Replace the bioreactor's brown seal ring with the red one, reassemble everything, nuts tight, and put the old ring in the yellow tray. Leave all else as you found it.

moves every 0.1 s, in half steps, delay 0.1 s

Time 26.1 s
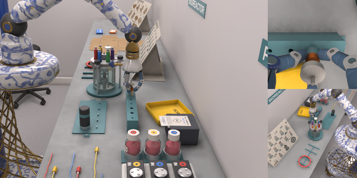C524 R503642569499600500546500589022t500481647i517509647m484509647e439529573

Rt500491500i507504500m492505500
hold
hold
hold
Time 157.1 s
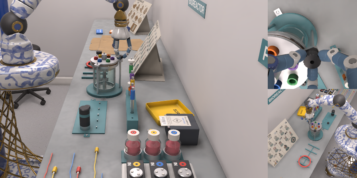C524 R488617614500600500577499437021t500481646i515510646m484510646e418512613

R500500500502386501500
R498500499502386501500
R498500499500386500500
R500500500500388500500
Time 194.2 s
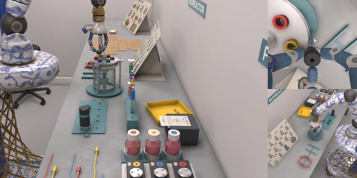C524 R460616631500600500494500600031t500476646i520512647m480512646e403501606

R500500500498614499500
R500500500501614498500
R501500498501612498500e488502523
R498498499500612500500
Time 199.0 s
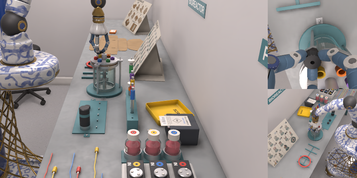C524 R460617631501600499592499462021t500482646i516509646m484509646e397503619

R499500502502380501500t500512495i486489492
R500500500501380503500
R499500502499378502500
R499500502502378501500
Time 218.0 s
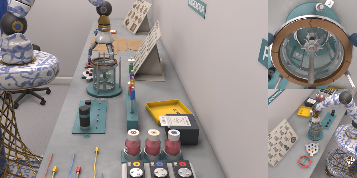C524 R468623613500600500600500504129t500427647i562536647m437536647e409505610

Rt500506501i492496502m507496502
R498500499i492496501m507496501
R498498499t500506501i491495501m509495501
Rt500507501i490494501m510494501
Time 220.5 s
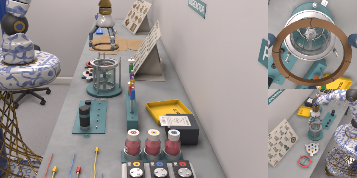C524 R472603612500600500600500504125t500429647i560535647m438535647e403499603

B531497500
B528497500
B519498500
hold
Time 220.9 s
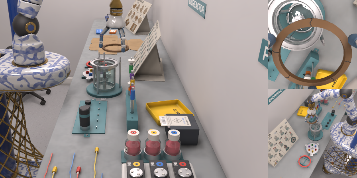C524 R484603610500600500600500504125t500429647i560535647m438535647e414499601

hold
R500496500 B500500500
R516484496500504500500
R538474490500508500500
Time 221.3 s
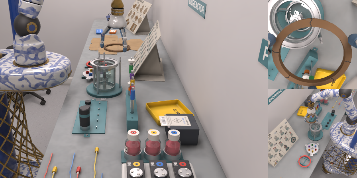C524 R486602609500600500600500503125t500429647i560535647m438535647e415499601

R564476478500512500500
R586488465500514500500
R596500453500516500500
R594508444500516500500
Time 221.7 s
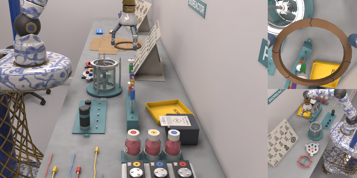C524 R502599603499600500600501493125t500429647i560535647m438535647e427505603

R589514437499516497500
R585522432499518497500
R578528428499518497500
R573534425499516497500
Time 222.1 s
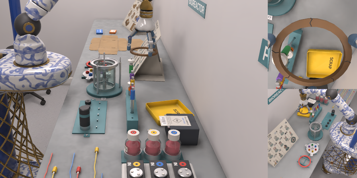C524 R521603589499600500598501481125t500429647i560535647m438535647e444517600

R566542421499516497500
R559550421501516498500m511494502
R552558421499516497500
R545564425499516497500
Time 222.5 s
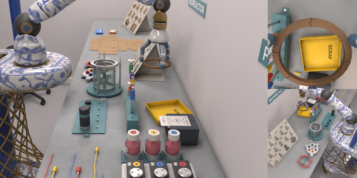C524 R534613573499600500595501469125t500429647i560535647m438535647e457531591

R537572427499518497500
R531578430499518497500
R522584436499516497500
R516584446499514497500
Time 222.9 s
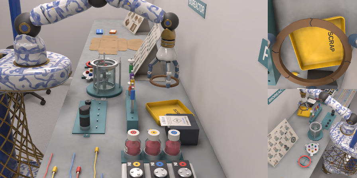C524 R541630558500600500591500458125t500429647i560535647m438535647e465546582

R509572466498512499500
R503554483498508499500
R499530495
hold
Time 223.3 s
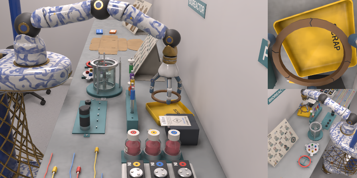C524 R542641554500600500588500452125t500429647i560535647m438535647e468555578

R500500500
hold
R500502500
R505518499500498500500
R508538498500496500500
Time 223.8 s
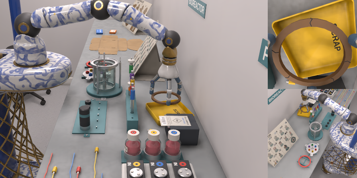C524 R542642553500600499588499453125t500429647i560535647m438535647e468556578

R510552499500496500500i489496501m511493502
R508556498
R504556498501498498500
R500552500
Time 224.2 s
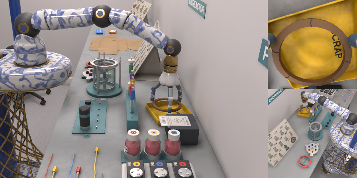C524 R544653553500600500589500455125t500429647i560535647m438535647e470566576

R500538500
R500524500
R500512500i491495501m512495502
hold
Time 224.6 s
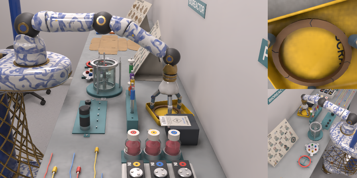C524 R544661553501600500589499455125t500428647i560535647m438535647e470570575

hold
Rt500503500i495498501m506497501
R500500500500500500500t500499500i499500500m500499500
Ri500501500m499500500
Rt500498500i501501500m498500500
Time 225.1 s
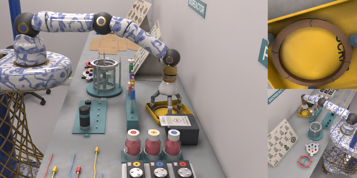C524 R544661553500600500589500455128t500427647i561536647m437536647e470570575

Rt500498500i502501500m498501500
Rt500498500i502501500
Ri502501500m499501500
Ri502501500m500501500
Ri502501500
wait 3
R500474500e499484509
R499444502e498462515
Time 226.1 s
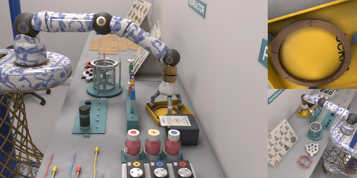C524 R544661553500600500589500455135t500425647i565538646m435537647e470569576

R496416511500498500500
R488404523500494500500
R476404544500492500500
R466414564499490502500
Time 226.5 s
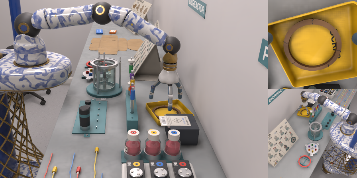C524 R542643557501600500590499457135t500425647i565538646m435537647e467551582

R460428579499490502500
R456442585501492503500
R452452592501492503500
R450462596499490502500
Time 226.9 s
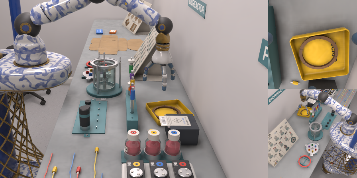C524 R533628573501600500593499463135t500425647i565538646m435537647e458534594

R449472600499490502500
R449480600501492503500
R449486600501492503500e455464552
R448490602502490501500e455470552
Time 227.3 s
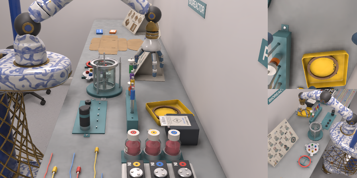C524 R522623594501600500595499470135t500425647i565538646m435537647e448523606

R448496602502490501500
R447500599499492502500
R449504597499492502500
R449508600502490501500
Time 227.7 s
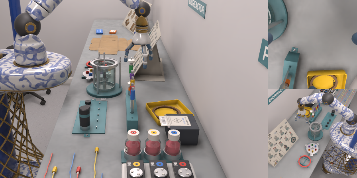C524 R511622615501600500597499476135t500425647i565538646m435537647e439518615

R449512600502490501500
R447516599500490500500
R447518599500492500500
R450518598500492500500
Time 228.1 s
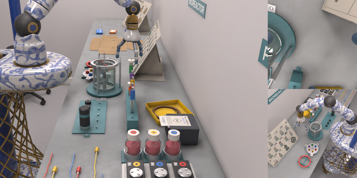C524 R499625637501600500599499483135t500425647i565538646m435537647e431518623

R450522598502490501500
R450524598502490501500
R451524597500492500500e474520547
R450526596500492500500e473524549
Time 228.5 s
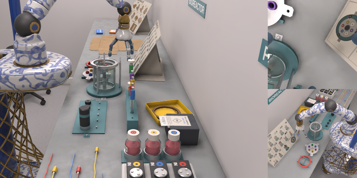C524 R488630658500600500599500490135t500425647i565538646m435537647e426521633

R450530596500490500500e475528546
R450532596502490501500e478532545
R452534595503490499500
R452536595501492498500
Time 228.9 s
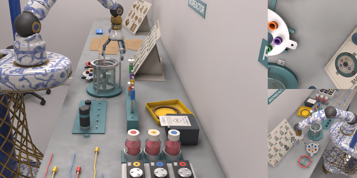C524 R477637678500600500600500496135t500425647i565538646m435537647e421528643

R454538592500492500500
R456540585502492501500
R467540562503492499500
R479536539
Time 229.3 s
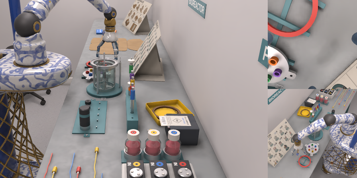C524 R467645697500600500600500502135t500425647i565538646m435537647e417538651

R491522518
hold
hold
hold
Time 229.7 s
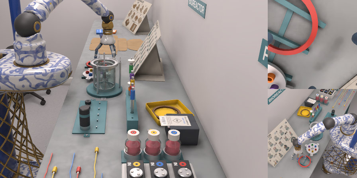C524 R465649700501600500600499504135t500425647i565538646m435537647e417540653

hold
hold
B496500500
B484501500
B469503500
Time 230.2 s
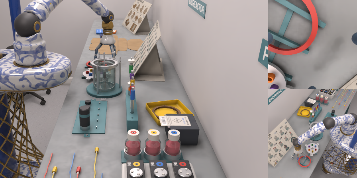C524 R464649700500600500600500504135t500425647i565538646m435537647e415540653

B461504500
B463504500
B475502500
hold
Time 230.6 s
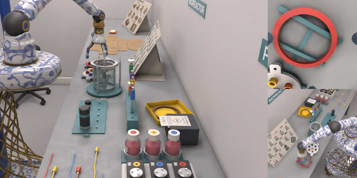C524 R449649703501600500600499504135t500425647i565538646m435537647e400540656

hold
hold
hold
hold
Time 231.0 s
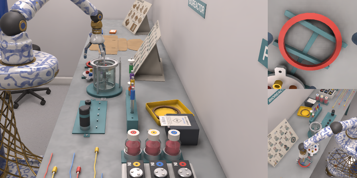C524 R448649703501600500600499504135t500425647i565538646m435537647e400540656

hold
R496520500t500499500i501501500m498501500
R492540502t500496500i504502500m496502500
R495548501
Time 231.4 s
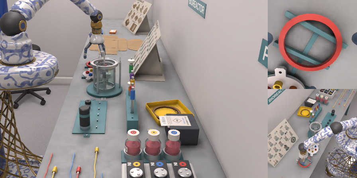C524 R447652703500600500600500504136t500424647i566538646m434538647e401542657

R498544499
R498526499
hold
hold
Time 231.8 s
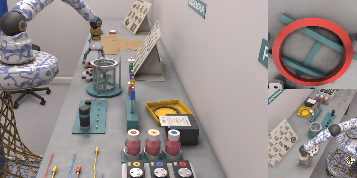C524 R447659703500600500600500504142t500420647i569540646m431540647e402546658

hold
R500500500
Rt500503500i497498500m502499500
Rt500505500i495497500m504498500
Rm504498500
Rt500504500i496498500m504498500
Ri496497500m504498500
Rt500502500i496497500m504498500
Rt500502500i496498500m503498500
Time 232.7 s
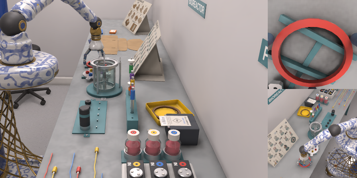C524 R447659704501600500600499504129t500427647i562536647m437536647e402546658

Rt500499500i498499500m501500500
Rt500504501i493497502m506497502
Rt500508502i488494503m511494503
Rm511494502
Ri489494502
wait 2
R500490500
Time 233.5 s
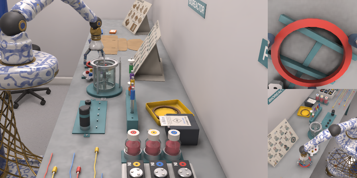C524 R447659704500600500600500504126t500428647i560534647m439535647e402546658

R501478498
R503456488
R505436473
R511422451
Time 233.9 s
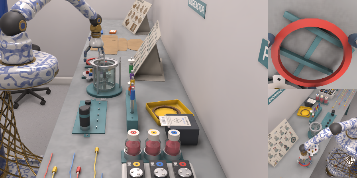C524 R448651701501600501600499504126t500428647i560534647m439535647e401539655

R516418430
R517420417
R519424411
R520430409
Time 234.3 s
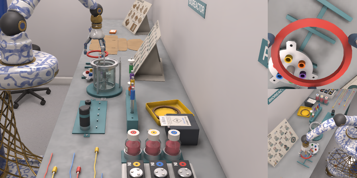C524 R451634685501600501600499504126t500428647i560534647m439535647e400522643

R522436406
R521440403e492450444
R520442400e490454443
R521442398e493458442
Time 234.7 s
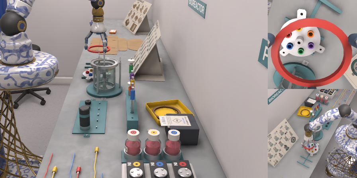C524 R456621665501600501600499504125t500428647i560534647m439535647e398511630

R524446398
R523450395
R522454397
R523456395499500502500
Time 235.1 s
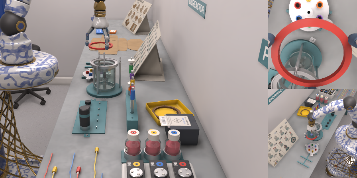C524 R461610643501600501600499504125t500428647i560534647m439535647e397503617

R524460393
R524470393
R522484397
R518510420
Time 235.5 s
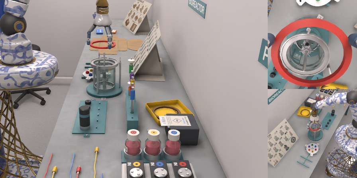C524 R467604620501600501600499504125t500428647i560534647m439535647e397500607

R512538444
R505560473
R502568489e534522525
R500556500
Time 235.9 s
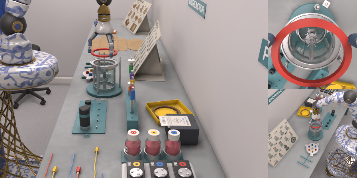C524 R468615613500600501600500504125t500428647i560534647m439535647e404503609

R501538503
R500518500
hold
hold
